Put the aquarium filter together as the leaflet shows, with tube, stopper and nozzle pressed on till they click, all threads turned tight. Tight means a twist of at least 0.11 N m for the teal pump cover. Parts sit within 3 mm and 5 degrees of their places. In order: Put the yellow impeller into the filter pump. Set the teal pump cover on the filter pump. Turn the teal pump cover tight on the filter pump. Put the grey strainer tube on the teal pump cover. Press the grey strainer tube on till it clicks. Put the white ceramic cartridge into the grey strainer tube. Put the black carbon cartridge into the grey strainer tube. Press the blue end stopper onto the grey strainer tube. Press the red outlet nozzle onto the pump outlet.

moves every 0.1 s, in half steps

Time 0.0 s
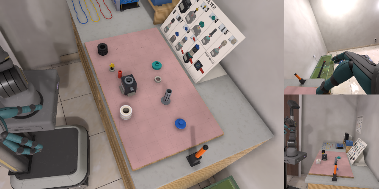C557 R451619302583551522520510403081t513490603i518589604m503590605e378610389

R502500500
Rm500499500
Ri498500500m500484499
Ri496500500m500463488
Ri496500500m501452468
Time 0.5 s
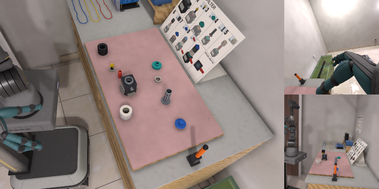C557 R451619302583551522520510403079t513490603i516589604m503573604e378610389

Ri497500500m502462463
Rm502482471
hold
Rm500498494
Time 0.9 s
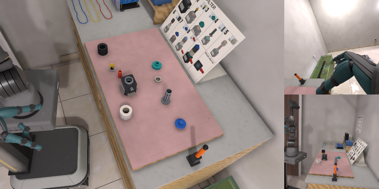C557 R451619302583551522520510403061t513490603i513589604m505537566e378610389

Rm500500496
hold
Re514498505
Re525498508
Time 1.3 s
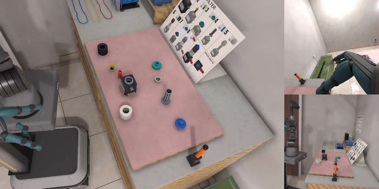C557 R451619302583551522520510403061t513489603i513589604m505537563e379610389

R505504512500500502500t500505501i499496501
R511510537499500506500t500509500i499491499e509512537
R517518573497500510500t500511496i500488495e504528564
R524526606495500514500t500513489i500486488
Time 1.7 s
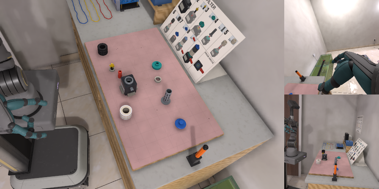C557 R452621307582553522520509402048t513498604i513579604m505537563e381612395

R528534628494500519500t500512487i500489488
R529540638494500521500t500511490i500490492
R529544640494500521500t501511495i501490497
R529546640494498521500t501511498i501491499
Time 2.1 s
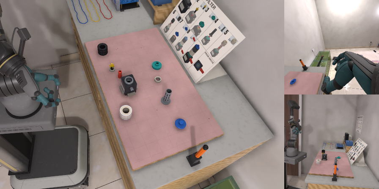C557 R457629334574564518518507402024t513514591i513564592m505537563e379625412

R529548638494498521500t501506499i501494499
R529550636494498521500i501496500
R531552636496498520500
R531556636496498520500e468572527
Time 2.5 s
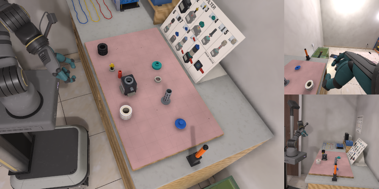C557 R462638358566573515518505402017t514518590i514558592m505537563e376641423

R531558636496498520500t500502500i500499500
R530562634496498520500t499500500i500498499
R530564632496498520500t500506499i501492497m500500498
R532570630496498520500t500502500i499500500m500500499
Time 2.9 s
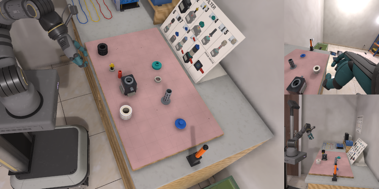C557 R466648379558580513517503401014t514520590i515556591m505537562e372652426

R532574626496496520500m499500500
R532582624496496520500i499504501m500500501e496522504
R531588618496496520500e498504500
R530598610496496520500e495482494
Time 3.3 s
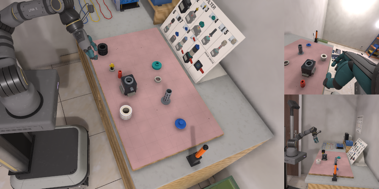C557 R471665403547588509517501401013t514521590i514558591m505537562e371658428

R529606596496496520500e501458490
R525612580498498518500e509450489
R522606560497498516500e517454492
R516590539499498514500e520462494
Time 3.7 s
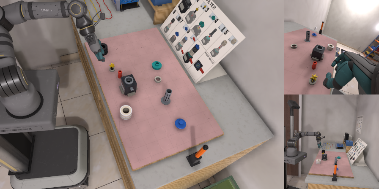C557 R475684416537593506518499402013t514521590i514558591m505537562e373651426

R510564519499498510500e518472496
R505534506
hold
hold
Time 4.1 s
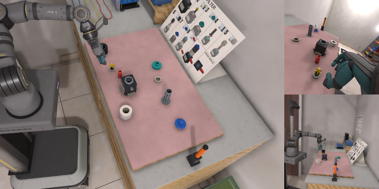C557 R475690418533594506518500402013t514521590i514558591m505537562e375648426

hold
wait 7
R504498498
hold
hold
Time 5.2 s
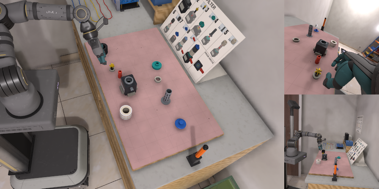C557 R476690418533594506518500402013t514521590i514558591m505537562e376647426

R502500498
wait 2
R522514498500498500500t501504500i501496500e518486500
R540528498t500502500i500498500m500500499e536482503
R542540500m500500501e541490506
R530542501502500500500t500499500m499500500e529508509
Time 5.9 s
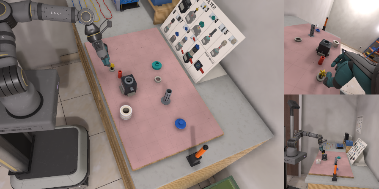C557 R481694418533594506519500402010t514524590i514555591m505537562e380645427

R518536502t500501499i500498499m500500499
R512528499t500502500i500498500m500500499
R506516499t500501499
Rt500501501m500500501
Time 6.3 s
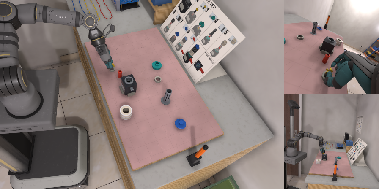C557 R483699418534594507519500402009t514524590i515554591m505537561e383648428

Rt500501500i500499500
Rt500502499i500498499m500500499
Rt500499500i500499500m500500501
Rt500501499i500498499m500500499
Rt500501501i500499501m500500501
Rt500504501i500496501
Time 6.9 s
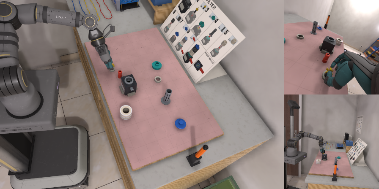C557 R483700418534594507519500402006t514526590i515552591m505536562e383648428

Ri500496501
Rt500503500i500495500
R502500498t500503500i501494500
Ri501494500
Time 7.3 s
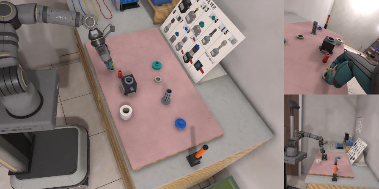C557 R483700418534594507519500402001t515529590i515548592m505536562e383648428

Rt500503500i501495499
Rt500500499i500498498
Rt500501498m500500498
Rm500500497
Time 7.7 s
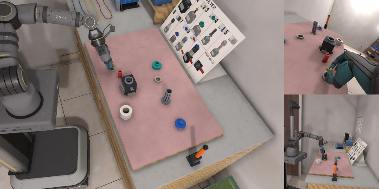C557 R483700418534594507519500402000t514529590i516545592m505536562e383648428

R502494498t501504499i501497499
R502486498m500500497
R502464498500498500500t500503500
R505442493500496500500m500500498
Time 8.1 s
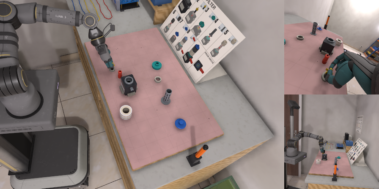C557 R483698418534594507519500402000t515530590i516545592m505536558e383647428

R520416474500490500500t500502499
R538406452500486500500t501502499
R555410427500482500500
R568426411500482500500
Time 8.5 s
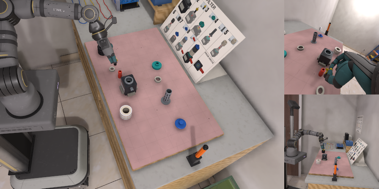C557 R488682411533594509527500404000t515530590i516545592m505536557e386639424

R575448403500482500500
R575466403500482500500
R563488418500486498500
R545504440500490498500
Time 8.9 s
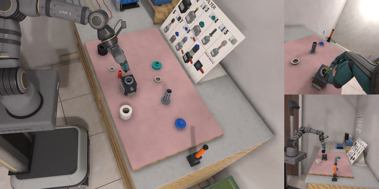C557 R501675395531594513537501407000t515530590i516545592m505536557e396630419

R525512466500494498500
hold
hold
hold
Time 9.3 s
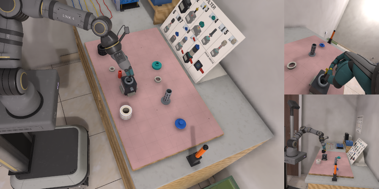C557 R504677391532594514539500408000t515530590i516545592m505536557e399628418

hold
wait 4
R500518498
R500534498
R500544498
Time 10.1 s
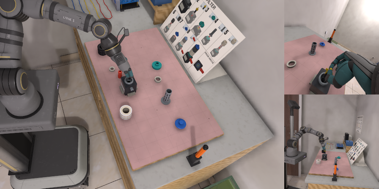C557 R504679391532594514539500408000t515530590i516545592m505536557e399629418

R500540498
R500538498
R500538498
R502536498
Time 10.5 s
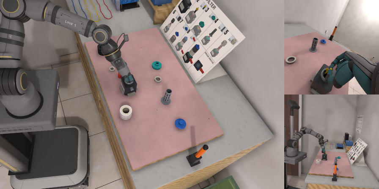C557 R504687391532594514539500408000t515530590i516545592m505536557e400631420

R502532498
R502520498
hold
hold
